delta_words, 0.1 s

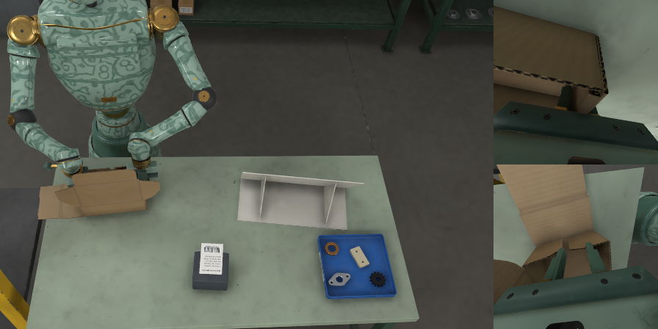R -501 1617 1025, -2 99 16, -15 -16 98, 38. L -274 1679 1044, 5 92 -39, 99 2 16, 15. Base. Camera 1699, 6 81 58, 100 -7 0

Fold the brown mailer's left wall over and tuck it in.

R down 3 near 1 tipaway 0 open 1 L right 1 down 6 near 1 tipnear 2 tipright 1 open 1 B500500500
